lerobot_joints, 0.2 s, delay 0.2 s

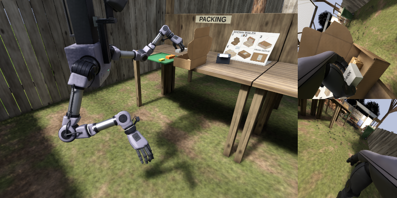R joints -21 26 129 -8 -81 58, 361 -410 649, 7 0 -100, 74 -68 5, 96, tips 15 -12 123, 26 105 124, 5 106 125, -16 106 122, -40 102 103. L joints 64 41 71 53 -95 -62, 639 555 990, 40 26 -88, -66 74 -8, 45, tips 14 -15 124, 23 -75 125, 5 -76 125, -12 -42 56, -28 -39 52. Torso joints 232. Base. Camera 447 -1046 1332, -6 88 -48, 100 6 -3
{"right_j1.pos": -21.3, "right_j2.pos": 25.7, "right_j3.pos": 129.2, "right_j4.pos": -7.8, "right_j5.pos": -80.6, "right_j6.pos": 58.4, "right_grip.pos": 100, "right_thumb_x.pos": 15.0, "right_thumb_y.pos": -12.1, "right_thumb_z.pos": 123.1, "right_index_x.pos": 25.9, "right_index_y.pos": 105.4, "right_index_z.pos": 124.4, "right_middle_x.pos": 5.0, "right_middle_y.pos": 106.3, "right_middle_z.pos": 125.3, "right_ring_x.pos": -16.1, "right_ring_y.pos": 106.2, "right_ring_z.pos": 121.7, "right_little_x.pos": -39.7, "right_little_y.pos": 102.0, "right_little_z.pos": 103.2, "left_j1.pos": 64.1, "left_j2.pos": 40.9, "left_j3.pos": 71.0, "left_j4.pos": 52.7, "left_j5.pos": -94.7, "left_j6.pos": -61.9, "left_grip.pos": 47, "left_thumb_x.pos": 14.4, "left_thumb_y.pos": -15.3, "left_thumb_z.pos": 124.2, "left_index_x.pos": 23.0, "left_index_y.pos": -75.3, "left_index_z.pos": 125.2, "left_middle_x.pos": 5.0, "left_middle_y.pos": -75.7, "left_middle_z.pos": 125.4, "left_ring_x.pos": -11.7, "left_ring_y.pos": -42.0, "left_ring_z.pos": 56.4, "left_little_x.pos": -27.5, "left_little_y.pos": -39.1, "left_little_z.pos": 51.9, "t1.pos": 232.0, "forward.pos": 0.0, "left.pos": 0.0, "turn_left.pos": 0.0}

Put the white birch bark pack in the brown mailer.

{"right_j1.pos": -21.4, "right_j2.pos": 25.5, "right_j3.pos": 129.3, "right_j4.pos": -7.8, "right_j5.pos": -80.5, "right_j6.pos": 58.4, "right_grip.pos": 100, "right_thumb_x.pos": 15.0, "right_thumb_y.pos": -12.0, "right_thumb_z.pos": 123.1, "right_index_x.pos": 25.9, "right_index_y.pos": 105.4, "right_index_z.pos": 124.4, "right_middle_x.pos": 5.0, "right_middle_y.pos": 106.3, "right_middle_z.pos": 125.3, "right_ring_x.pos": -16.1, "right_ring_y.pos": 106.2, "right_ring_z.pos": 121.8, "right_little_x.pos": -39.7, "right_little_y.pos": 102.0, "right_little_z.pos": 103.2, "left_j1.pos": 65.9, "left_j2.pos": 31.8, "left_j3.pos": 69.0, "left_j4.pos": 42.6, "left_j5.pos": -92.9, "left_j6.pos": -58.1, "left_grip.pos": 32, "left_thumb_x.pos": 15.0, "left_thumb_y.pos": -27.5, "left_thumb_z.pos": 123.2, "left_index_x.pos": 22.1, "left_index_y.pos": -69.3, "left_index_z.pos": 124.5, "left_middle_x.pos": 5.0, "left_middle_y.pos": -69.7, "left_middle_z.pos": 124.1, "left_ring_x.pos": -11.6, "left_ring_y.pos": -42.2, "left_ring_z.pos": 56.2, "left_little_x.pos": -27.5, "left_little_y.pos": -40.1, "left_little_z.pos": 50.9, "t1.pos": 232.0, "forward.pos": -0.1, "left.pos": 0.1, "turn_left.pos": 0.0}
